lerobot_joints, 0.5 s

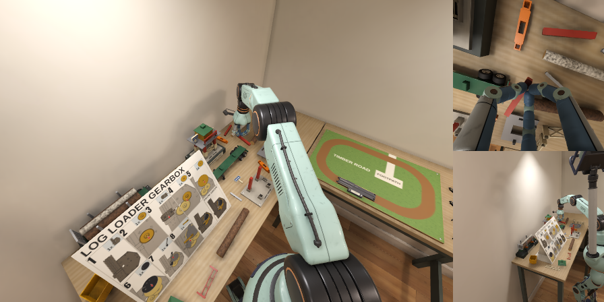R joints 20 62 43 6 68 54, 639 -220 72, 1 5 -100, 24 -97 -5, 3, tips 0 -11 145, 7 5 143, -7 5 143. Torso joints 289. Base. Camera 42 174 719, 59 -31 -74, -46 -89 0
{"j1.pos": 19.6, "j2.pos": 62.0, "j3.pos": 43.3, "j4.pos": 5.8, "j5.pos": 68.5, "j6.pos": 54.4, "grip.pos": 2, "thumb_x.pos": 0.0, "thumb_y.pos": -11.3, "thumb_z.pos": 145.3, "index_x.pos": 6.6, "index_y.pos": 5.1, "index_z.pos": 143.2, "middle_x.pos": -6.6, "middle_y.pos": 5.1, "middle_z.pos": 143.4, "t1.pos": 288.9, "forward.pos": 0.0, "left.pos": 0.0, "turn_left.pos": 0.0}

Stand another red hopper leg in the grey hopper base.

{"j1.pos": 19.7, "j2.pos": 60.5, "j3.pos": 43.8, "j4.pos": 6.0, "j5.pos": 69.4, "j6.pos": 54.1, "grip.pos": 0, "thumb_x.pos": 0.0, "thumb_y.pos": -7.3, "thumb_z.pos": 143.1, "index_x.pos": 4.7, "index_y.pos": 3.1, "index_z.pos": 142.0, "middle_x.pos": -4.6, "middle_y.pos": 3.1, "middle_z.pos": 142.1, "t1.pos": 288.9, "forward.pos": -0.1, "left.pos": 0.1, "turn_left.pos": 0.0}
